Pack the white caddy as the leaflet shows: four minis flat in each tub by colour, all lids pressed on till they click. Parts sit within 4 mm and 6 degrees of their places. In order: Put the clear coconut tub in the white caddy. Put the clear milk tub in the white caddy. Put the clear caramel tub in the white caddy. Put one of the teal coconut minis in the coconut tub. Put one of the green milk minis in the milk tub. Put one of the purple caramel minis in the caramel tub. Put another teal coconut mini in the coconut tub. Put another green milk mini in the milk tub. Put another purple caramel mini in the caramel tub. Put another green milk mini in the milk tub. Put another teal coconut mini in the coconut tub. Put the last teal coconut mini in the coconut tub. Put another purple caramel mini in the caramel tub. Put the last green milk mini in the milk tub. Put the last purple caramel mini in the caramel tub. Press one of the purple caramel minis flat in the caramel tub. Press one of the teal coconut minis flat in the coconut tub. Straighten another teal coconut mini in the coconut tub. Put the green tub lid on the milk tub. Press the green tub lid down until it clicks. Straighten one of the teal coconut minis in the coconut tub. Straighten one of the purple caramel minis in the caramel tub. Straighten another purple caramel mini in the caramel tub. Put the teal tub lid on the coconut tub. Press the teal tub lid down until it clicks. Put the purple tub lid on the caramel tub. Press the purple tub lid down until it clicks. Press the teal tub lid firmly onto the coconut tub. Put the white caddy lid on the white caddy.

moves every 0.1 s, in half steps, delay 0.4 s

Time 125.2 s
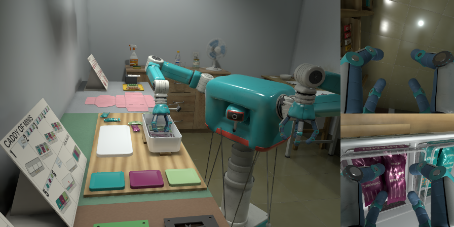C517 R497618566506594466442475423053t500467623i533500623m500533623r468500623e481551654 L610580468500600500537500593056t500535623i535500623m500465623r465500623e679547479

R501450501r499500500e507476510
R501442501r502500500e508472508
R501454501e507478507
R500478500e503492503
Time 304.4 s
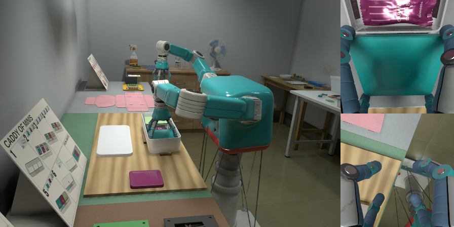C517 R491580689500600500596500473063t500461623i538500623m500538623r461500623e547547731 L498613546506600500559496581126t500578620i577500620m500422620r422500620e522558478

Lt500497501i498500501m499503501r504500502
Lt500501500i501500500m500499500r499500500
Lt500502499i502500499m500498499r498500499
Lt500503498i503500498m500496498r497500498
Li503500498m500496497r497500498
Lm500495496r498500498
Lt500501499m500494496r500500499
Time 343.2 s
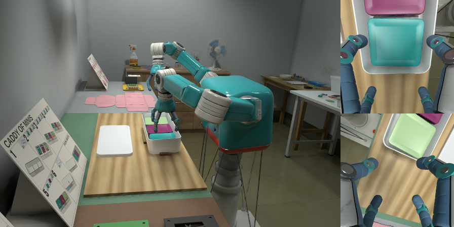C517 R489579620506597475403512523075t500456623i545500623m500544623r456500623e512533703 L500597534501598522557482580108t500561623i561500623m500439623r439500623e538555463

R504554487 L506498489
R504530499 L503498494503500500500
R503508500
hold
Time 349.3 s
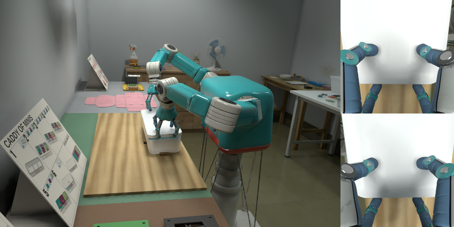C517 R488602605510596475419522554076t500456623i545500623m500545624r454500623e501536688 L501602532499595532556474579077t500545624i544500623m500455623r455500623e545559456

R504506496r506500500 L501506504
R503506497m500495500 L501506504
R503504497m500495499 L501504504
R503502497 L501502504
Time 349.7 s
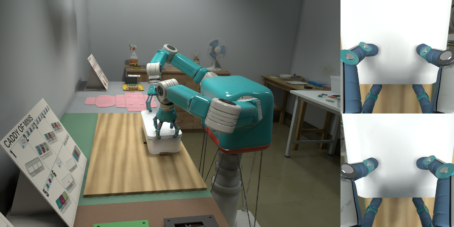C517 R488604606510596475419522554076t500456623i545500623m500545623r455500623e500537688 L502604532499595532556474579076t500545624i544500623m500455623r455500623e545560456

Rr507500499
Lm500504501r506500500
hold
hold
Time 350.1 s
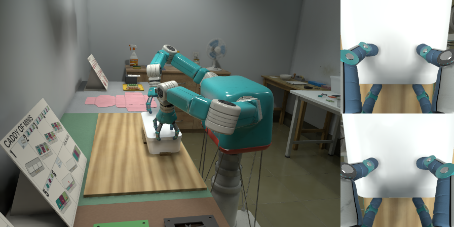C517 R488606606510596475419522554076t500456623i545500623m500545623r455500623e500538688 L502606532499595532556474579076t500545624i544500623m500455623r455500623e545561456

R501500501 L503500500
R500502506r506500500 L504504496
R499504507 L501504493
R497502508m500499500 L500504492m500503499
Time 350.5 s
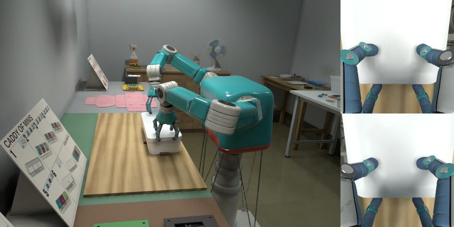C517 R488606606510596475419522554075t500456623i545500623m500545623r455500623e500538688 L502606532499595532556474579076t500545624i544500623m500455623r455500623e545561456

R497504506m500502501r502500500 L500506494m500500499r502500500
R500508503m500503500r497500500 L501508499m500498500r497500500
R503510500m500503500r495500500 L503508500m500497500r495500500
R504510501m500502500 L503508500m500497500
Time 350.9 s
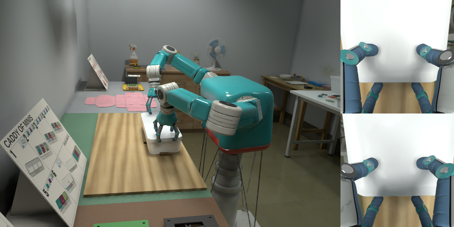C517 R488607607510596475419523554072t500456623i545500623m500541623r459500623e500539689 L502607531499595532556474578074t500545624i544500623m500457624r458500623e546562455

R503512503 L503512500
R501514501 L503512500i501500501
hold
Rt500500501
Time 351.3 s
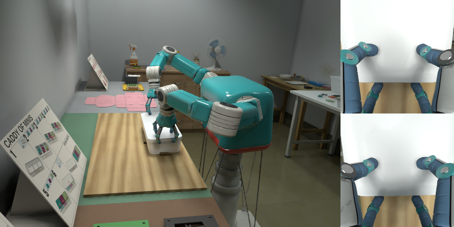C517 R487608607510596474419523554074t500456623i545500623m500543623r459500623e500539690 L502609530498595533556474578074t500545623i544500623m500457623r458500623e547562455

L501512501
hold
Rt500495501i504500501m500504500r495500500 Lt500504500i505500501m500496500r496500500
R501506501t500485501i514500501m500512500r487500500 L501504499t500514499i515500501m500488500r488500500
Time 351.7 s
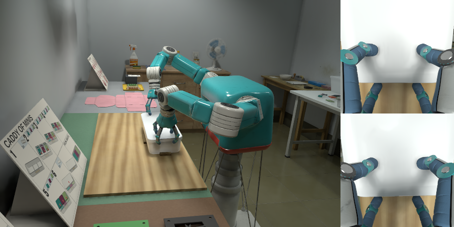C517 R488609607509596473419523554075t500455622i545500623m500544623r456500623e500540690 L502609530498594534556473578076t500545623i544500623m500455623r456500623e547563455

R501498501t500483500i516500500 L501498499t500516499i518500500
R500492500i518500500 L499490499t500510500i519500500
R500480500t500498499i509500499 L500480500t500502500i507500499
R503462500t500503500i500500499 L501462499i498500500
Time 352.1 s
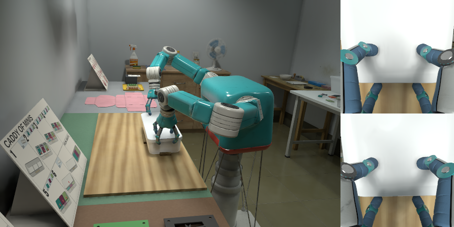C517 R488609607510596473419524554076t500455623i545500623m500545623r455500623e500540690 L502609530498594534556473578077t500545623i544500623m500455623r455500623e547563455

R501448501i496500500e513476501 L500446497t500498500i495500500
R501436507e520470508 L504436490
R506428517499500501500 L514428483
R517428537497500503500i498500500 L531424475497500503500
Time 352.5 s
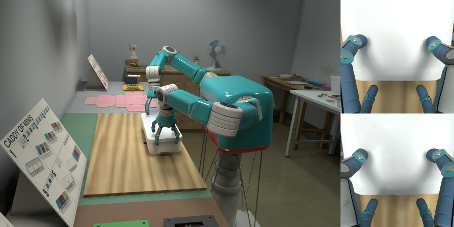C517 R487607607510596474419523554102t500440623i561500623m500556623r444500623e500539690 L502608530499595533556474578101t500559623i562500623m500444623r444500623e547562455

R527436552497500506500 L542428469494500506500i499500500
R528452551496500507500 L542442472496500507500
R524468541496500504500 L535456479497500506500
R511484523497500503500 L520476489e524486496
